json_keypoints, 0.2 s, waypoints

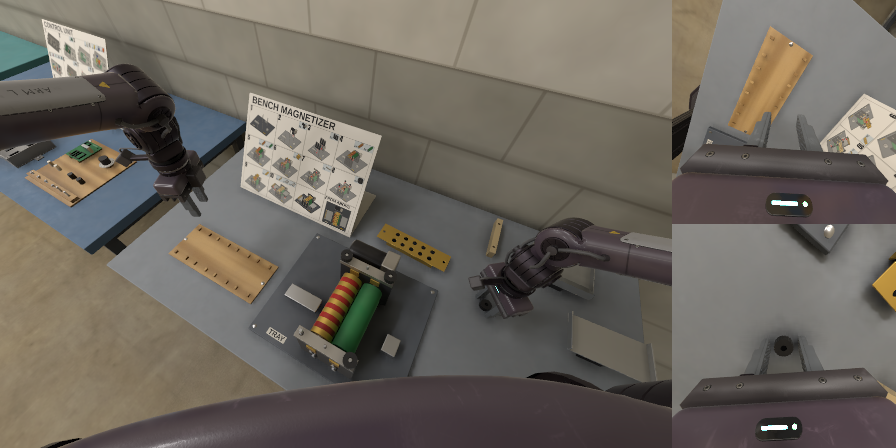R 321 -410 835, 0 0 -100, 100 4 0, 39. L 588 268 1003, 0 0 -100, 98 -19 0, 36. Base. Camera 128 -10 1508, 58 -7 -81, -12 -99 0
{"right": {"points": [320.9, -410.4, 955.3, 291.4, -411.0, 835.3, 350.5, -408.7, 835.3]}, "left": {"points": [588.4, 267.4, 1122.9, 615.9, 262.2, 1002.9, 560.7, 273.0, 1002.9]}, "base": [0.0, 0.0, 0.000]}

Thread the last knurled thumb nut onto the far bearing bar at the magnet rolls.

{"right": {"points": [321.4, -410.3, 955.2, 292.5, -410.9, 835.3, 350.2, -408.6, 835.2]}, "left": {"points": [588.8, 267.3, 1122.4, 616.2, 262.1, 1002.4, 561.1, 272.9, 1002.5]}}
